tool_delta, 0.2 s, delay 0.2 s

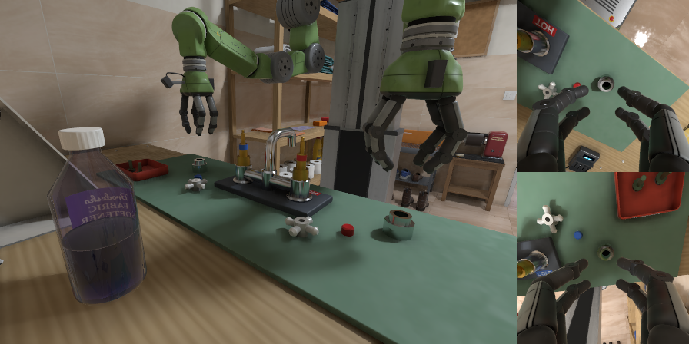R -166 94 704, 1 100 0, -67 0 74, 40, tips 18 -28 146, 18 28 146, -18 28 146, -18 -28 146. L 222 95 367, 0 100 1, 99 1 -16, 41, tips 18 29 146, 18 -29 147, -18 -28 146, -18 28 146. Base. Camera 228, 0 30 95, 100 0 0

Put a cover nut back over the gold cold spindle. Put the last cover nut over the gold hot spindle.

R503508566500501507501t500500500i500500500m500500500r500500500 L495508565499499474501t500499500i500500500m500500500r500500500 B500500500
